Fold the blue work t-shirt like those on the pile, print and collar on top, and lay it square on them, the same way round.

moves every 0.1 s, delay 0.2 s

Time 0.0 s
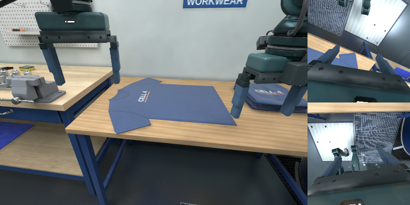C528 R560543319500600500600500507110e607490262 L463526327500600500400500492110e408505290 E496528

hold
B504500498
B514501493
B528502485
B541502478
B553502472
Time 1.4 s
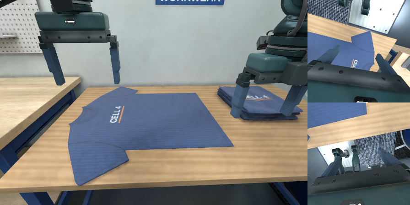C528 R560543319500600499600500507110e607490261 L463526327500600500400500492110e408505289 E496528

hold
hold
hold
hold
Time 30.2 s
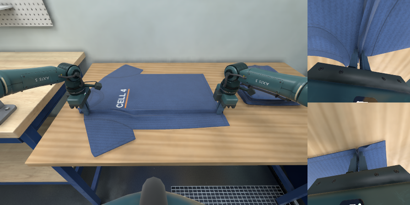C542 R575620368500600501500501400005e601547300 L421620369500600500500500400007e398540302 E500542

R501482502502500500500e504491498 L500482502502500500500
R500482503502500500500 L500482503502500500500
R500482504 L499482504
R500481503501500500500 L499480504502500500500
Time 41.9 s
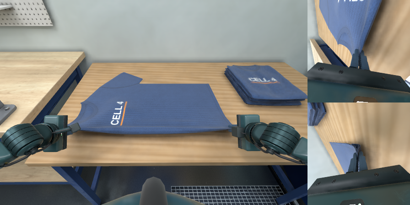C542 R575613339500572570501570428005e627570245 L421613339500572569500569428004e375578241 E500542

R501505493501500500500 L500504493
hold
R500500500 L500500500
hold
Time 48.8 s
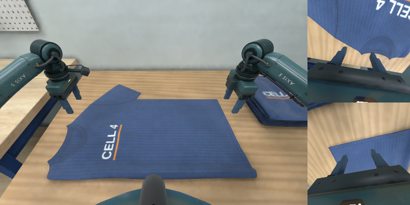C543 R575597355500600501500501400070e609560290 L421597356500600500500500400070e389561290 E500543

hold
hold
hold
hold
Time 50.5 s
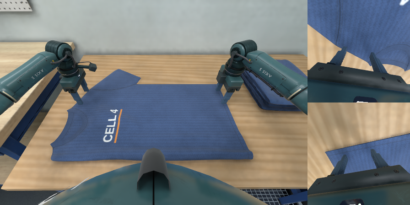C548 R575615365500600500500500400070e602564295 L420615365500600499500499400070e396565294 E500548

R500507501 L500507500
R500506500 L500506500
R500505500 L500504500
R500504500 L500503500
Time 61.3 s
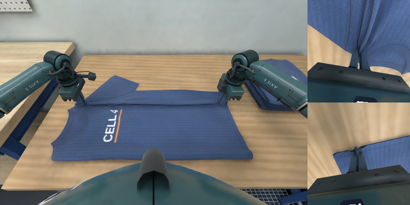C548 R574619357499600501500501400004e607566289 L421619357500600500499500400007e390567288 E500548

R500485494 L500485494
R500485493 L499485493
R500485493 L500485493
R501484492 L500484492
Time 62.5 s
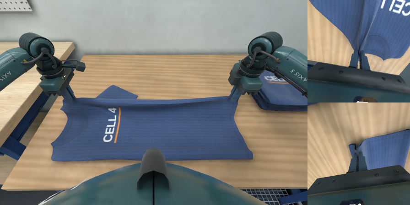C548 R575599344500600500500500400004e616559283 L421599344500600500500500400007e382561282 E500548

R500482483e510486493 L500483483e491489492
R500482483e510486492 L500483483e491488491
R500483483e509485492 L499483483e491485491
R501484483e508487492 L499483483e492486492
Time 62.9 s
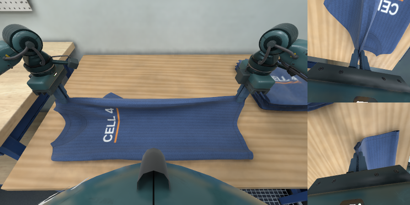C548 R575592338500600500500500400004e619556280 L420592338500600500500500400007e379557279 E500548

R501484484e507491492 L500484484
R500483485e507490492 L500484484
R500483485e506485494 L500484484
R500484484e505487493 L500484484500500501500e493486493
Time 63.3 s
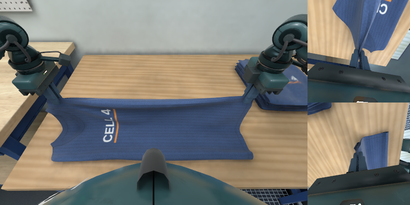C548 R575584331500600500500500400004e623550276 L420585331501600500500500400007e374551275 E500548

R500484484 L500484484
R500484483 L500484484
R500485483 L500486483
R500487483 L500487483
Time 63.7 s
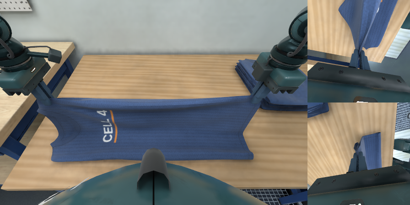C548 R575577324500600500500500400004e625545273 L420578324500600501500501400007e372546271 E500548

R500488483 L500488483
R500489483500500500500 L500488483
R500489483501500500500 L499489483501500500500
R500490482502500500500 L500490482502500500500
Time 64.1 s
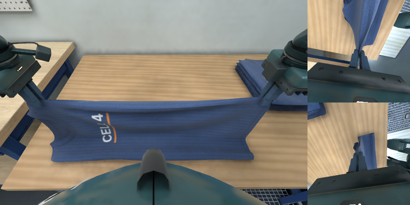C548 R575573318500600500500500400004e627543270 L420573318500600501500501400007e370544269 E500548

R501491482502500500500 L500491481
R501491482 L500492481501500500500
R500491481501500500500 L500492482502500500500
R500492480502500500500 L500492481
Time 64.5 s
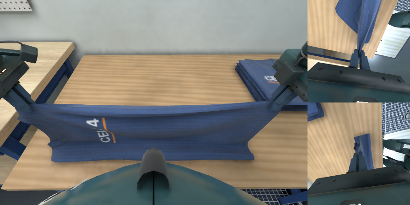C548 R575568309500600503500503400004e630541263 L420569309500600503500503400007e368541262 E500548

R500493481502500500500 L499492481502500500500
R500494481502500500500 L500493481
R500495482 L500495482501500500500
R500497488 L500497488501500500500
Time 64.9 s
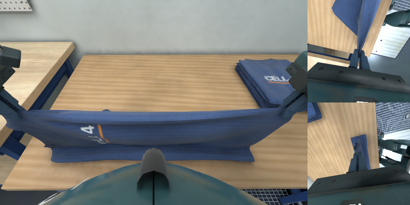C548 R575566302500600506500506400004e631539259 L420566302500600506500506400007e366539256 E500548

hold
hold
hold
hold
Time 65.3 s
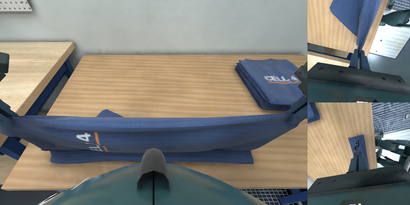C548 R575565298500600506499506400004e632537254 L420565298500600507500507400007e365537251 E500548

hold
hold
hold
hold
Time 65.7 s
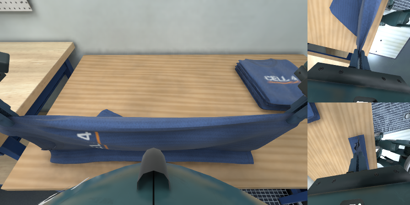C548 R575565298500600506500506400004e632538255 L420565298500600507500507400007e365537251 E500548

hold
hold
hold
hold
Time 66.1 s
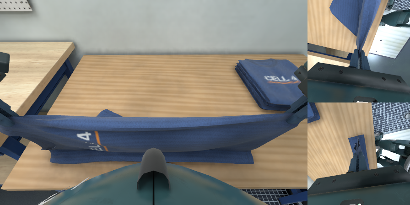C548 R575565298500600506500506400004e632538255 L420565298500600507500507400007e365537251 E500548

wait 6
R500502503 L500503503499500500500
R500505506499500500500 L500506507498500500500
R500508509497500500500 L500508510497500500500
R501509511 L500508511
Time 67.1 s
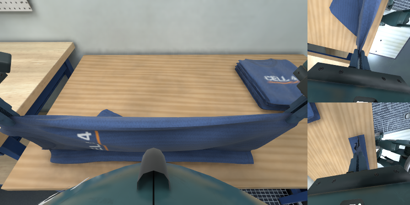C548 R575565299500600506500506400004e632538255 L420565299500600506500506400007e365537252 E500548

R500509512498500500500 L500508512498500500500
R500509514 L500509513
R500510515498500500500 L499510515498500500500
R500511516 L500511516
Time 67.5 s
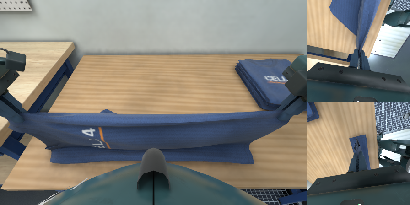C548 R575569304500600503500503400004e631540260 L420569305500600502500502400007e367540258 E500548

R500511516498500499500 L500511516499500500500
R500512516 L500512516499500500500
R500512515498500500500 L500512515498500500500
R500513514498500500500 L500513514497500500500
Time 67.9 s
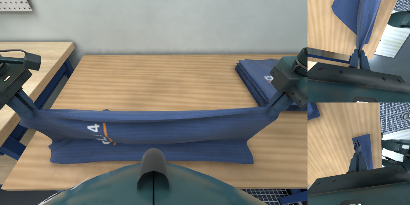C548 R575574311500600500500500400004e629543265 L420574311500600500500500400007e368543262 E500548

R501515513497500500500 L500515513497500500500
R501516513 L499516513498500500500
R500516512498500500500 L500516512498500500500
R500517511497500500500 L500516512498500500500
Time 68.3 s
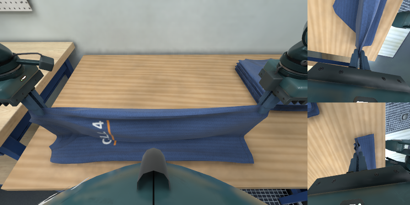C548 R575579316500600496500496400004e628545268 L420579316500600496500496400007e370545266 E500548

R500518512497500500500e495504509 L500517512497500500500
R500517512498500500500 L500518512497500501500
R500516512498500500500 L500517511498500501500e505504509
R500517512497500500500 L500517511498500500500
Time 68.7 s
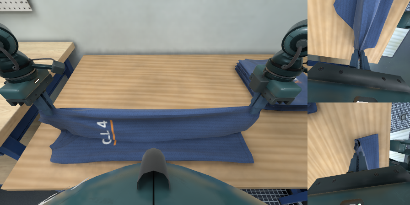C548 R575587322500600492500492400004e625548272 L420587322500600492500492400007e372549271 E500548

R500517512497500500500 L500516512498500500500
R500516512497500500500 L500516513497500500500
R500514513498500500500 L500514514497500500500
R500513514497500500500 L500514514497500500500
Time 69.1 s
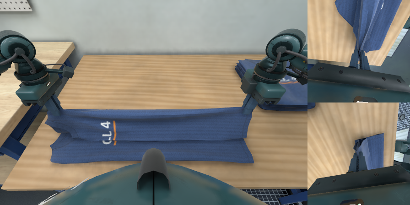C548 R575594326500599489499489401004e623550275 L420594326500599489500489401007e374551274 E500548

R500512515496500500500 L500512515497500500500
R500512516495500500500 L500511516496500500500
R500510516495500500500 L500510517495500500500
R500510517495500499500 L500510517495500500500e513500518
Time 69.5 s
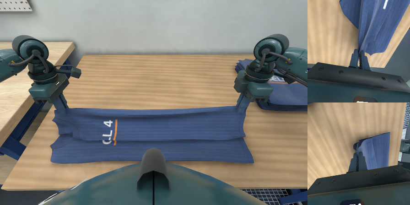C548 R575600333499598482500482402004e618554282 L420600333500599483500483401007e379555281 E500548

R500509517495499499500e486499517 L500509517495500500500e513496519
R500509517495499500500e486496517 L500508517495500500500e513497518
R501508517495500500500e486497516 L500509517495500500500e515498519
R500509516495500500500e484499516 L500509516495500500500e515496519
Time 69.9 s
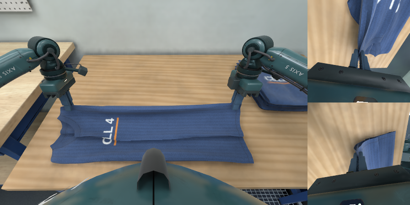C548 R575604340500597475500475403004e613554289 L420604340500597475500475403007e384555288 E500548

R500509515495500500500e485498515 L500509515495500500500e515495516
R500509514496500500500e485495515 L500508514496500500500e515499515
R500508513496500500500 L500508514496500500500
R500508513496500500500 L500509513496500500500
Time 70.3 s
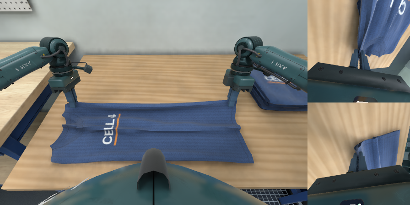C548 R575607346500595468500468405004e606553295 L420607346500595468500468405007e391553295 E500548

R500508512496500500500 L500509512496501501500
R500508512496500500500 L500508512496501501500
R500508511496500499500 L500508512496500500500
R500509511496500499500 L500508511496500500500
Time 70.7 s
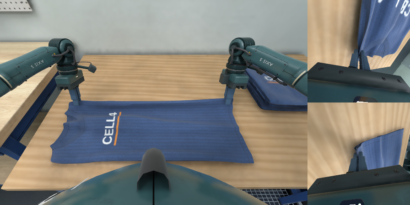C548 R575611352499593462500462407004e599553301 L420611352500593462500462407007e399554301 E500548

R500508511496500500500 L499508510496500500500
R500507509496500500500 L500507509496500500500
R500504505 L500505506
hold
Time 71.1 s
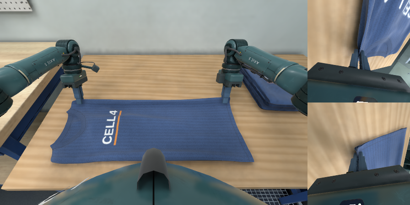C548 R575614356500590457500457410004e589554306 L420614356501590457500457410006e408555306 E500548

hold
hold
hold
hold
hold
